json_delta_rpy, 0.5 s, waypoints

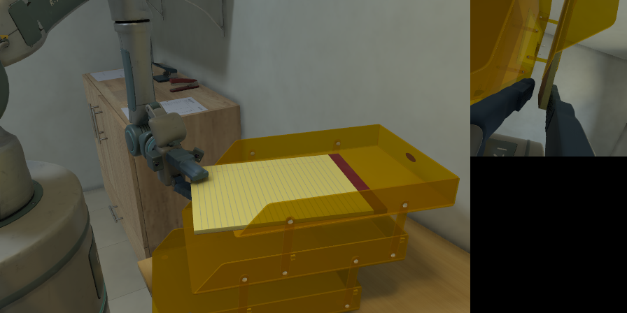R 368 12 205, 11 -99 1, 0 1 100, 26. Camera 143 -607 546, 40 82 -42, 89 -46 -4

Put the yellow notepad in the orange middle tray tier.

{"arm": {"position": {"x": 11.6, "y": -3.7, "z": 0.0}, "rotation": {"roll": 0.1, "pitch": 0.0, "yaw": 0.3}}}
